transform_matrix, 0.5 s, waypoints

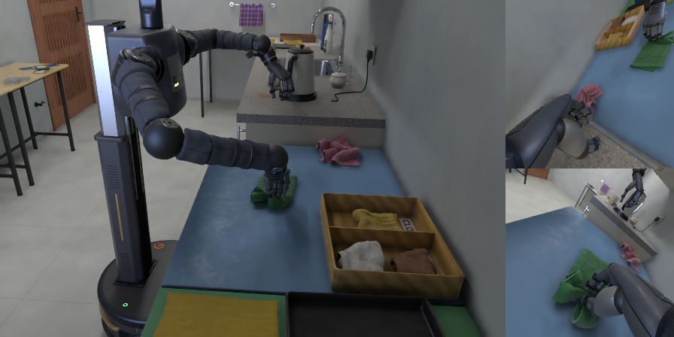R 472 -208 37, -1 10 -99, 0 99 10, 2, tips 18 42 123, 22 60 127, 3 57 126, -12 47 120, -28 52 109. L 448 302 212, 0 0 -100, -86 51 0, 30, tips 15 -25 124, 21 -69 125, 4 -70 125, -13 -70 122, -28 -71 109. Base. Camera 558 -1333 670, -11 89 -43, 99 14 2
right matrix: -1.000 -0.005 -0.009 0.472 -0.006 0.995 0.104 -0.208 0.008 0.104 -0.995 0.037; gripper: 0.002; thumb: 0.018 0.042 0.123; index: 0.022 0.060 0.127; middle: 0.003 0.057 0.126; ring: -0.012 0.047 0.120; little: -0.028 0.052 0.109
left matrix: -0.509 -0.860 -0.003 0.448 -0.860 0.509 0.004 0.302 -0.001 0.005 -1.000 0.212; gripper: 0.030; thumb: 0.015 -0.025 0.124; index: 0.021 -0.069 0.125; middle: 0.004 -0.070 0.125; ring: -0.013 -0.070 0.122; little: -0.028 -0.071 0.109
base: 0.000 0.000 0.000

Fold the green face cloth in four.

right matrix: -1.000 -0.004 -0.016 0.472 -0.005 0.997 0.083 -0.211 0.015 0.083 -0.996 0.031; gripper: 0.000; thumb: 0.018 0.065 0.112; index: 0.020 0.041 0.119; middle: 0.004 0.050 0.122; little: -0.028 0.053 0.109
left matrix: -0.510 -0.860 -0.009 0.448 -0.860 0.510 0.006 0.302 0.000 0.011 -1.000 0.212; middle: 0.004 -0.069 0.125; ring: -0.013 -0.069 0.122
base: 0.000 0.000 -0.001
